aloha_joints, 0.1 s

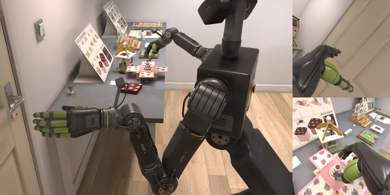R joints 42 56 -9 64 51 -64 37, 588 -584 130, 34 32 -89, 70 -71 1, 48, tips 15 15 125, 23 78 126, 6 78 125, -10 40 66, -21 39 59. L joints 18 11 38 143 1 -68 72, 417 470 347, 100 5 -8, 3 -96 -27, 96, tips 15 12 123, 21 -106 124, 4 -106 125, -13 -107 122, -28 -104 102. Torso joints 376. Base. Camera -119 1020 773, 36 -81 -47, -91 -41 -1
[0.317, 0.191, 0.655, 2.489, 0.013, -1.183, 1.257, 1.00, 0.015, 0.012, 0.123, 0.021, -0.106, 0.124, 0.004, -0.106, 0.125, -0.013, -0.107, 0.122, -0.028, -0.104, 0.102, 0.732, 0.974, -0.149, 1.116, 0.895, -1.113, 0.643, 0.50, 0.015, 0.015, 0.125, 0.023, 0.078, 0.126, 0.006, 0.078, 0.125, -0.010, 0.040, 0.066, -0.021, 0.039, 0.059, 0.376, 0.000, 0.000, 0.000]

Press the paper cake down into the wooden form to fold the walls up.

[0.317, 0.191, 0.654, 2.489, 0.013, -1.184, 1.257, 1.00, 0.015, 0.012, 0.123, 0.021, -0.106, 0.124, 0.004, -0.106, 0.125, -0.013, -0.107, 0.122, -0.028, -0.104, 0.102, 0.755, 0.975, -0.162, 1.109, 0.896, -1.126, 0.613, 0.50, 0.015, 0.015, 0.125, 0.023, 0.078, 0.126, 0.006, 0.078, 0.125, -0.010, 0.040, 0.066, -0.021, 0.039, 0.059, 0.376, 0.000, 0.000, 0.000]
